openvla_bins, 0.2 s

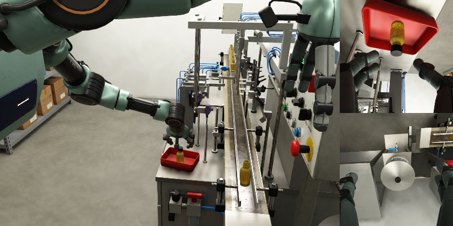R 204 -21 465, 0 92 40, 15 -39 91, 126, tips 0 -75 146, 12 74 147, -12 74 147. L 42 127 1322, 10 52 85, -99 -5 15, 56, tips 0 37 146, 12 -36 147, -12 -36 147. Camera 759, 0 -92 -40

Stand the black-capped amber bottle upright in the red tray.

128 128 128 128 128 128 255 128 128 128 128 128 128 128 128 128 125 120 98 128 128 128 162 128 132 128 128 125 128 128 125 128
